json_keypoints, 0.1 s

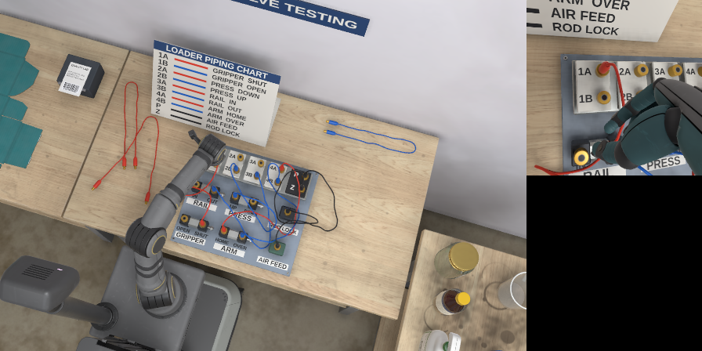R 475 -9 141, -35 48 -80, 59 -55 -59, 6, tips 13 26 105, 13 52 105, 5 36 62. Base. Camera -35 -333 1957, 28 7 -96, 30 -95 2
{"arm": {"points": [517.1, -66.9, 237.2, 467.3, -2.1, 148.4, 482.6, -16.3, 133.2], "thumb": [12.9, 25.9, 104.8], "index": [12.8, 52.5, 105.3], "middle": [5.2, 36.2, 62.4]}, "base": [0.0, 0.0, 0.000]}

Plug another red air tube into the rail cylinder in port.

{"arm": {"points": [527.0, -32.2, 236.3, 456.5, 19.9, 153.3, 475.5, 12.5, 136.7], "thumb": [12.8, 25.4, 104.2], "index": [12.9, 53.0, 104.9], "middle": [5.1, 36.2, 62.5]}, "base": [-0.1, 0.1, 0.000]}
